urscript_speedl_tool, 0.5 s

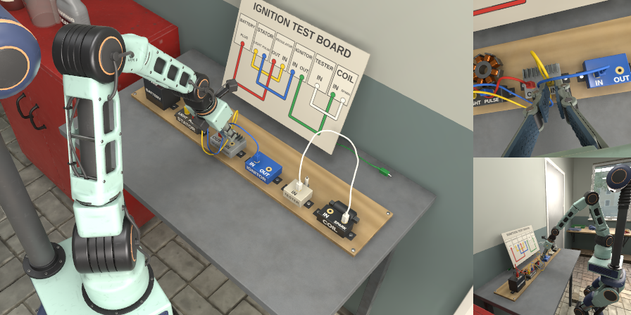R -21 1025 1028, 28 89 35, 77 0 -63, 12. Base. Camera 1123, 0 74 68, 100 0 0

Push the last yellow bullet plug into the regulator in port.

speedl(in_tool([-0.008, -0.001, 0.038, 0.01, 0.01, 0.00]), a=5)
rq_move(255)
set_base([0.000, 0.000, 0.000])
